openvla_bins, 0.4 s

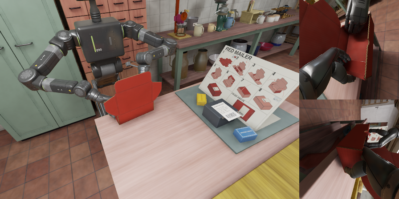R -186 88 840, 42 91 -5, 81 -34 47, 4, tips 17 36 123, 20 55 124, 4 54 124, -12 56 120, -27 55 109. L -40 -18 907, 20 70 68, 33 -70 63, 52, tips 12 -10 124, 21 -77 126, 4 -77 125, -12 -74 121, -27 -74 109. Base. Camera 1430, -4 -78 -62

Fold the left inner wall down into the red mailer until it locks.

128 128 128 128 128 128 0 128 128 128 128 128 128 128 128 128 128 128 128 128 128 128 133 140 129 131 175 157 60 129 115 126 128 136 127 128 133 127 128 129 128 128 129 128 128 128 128
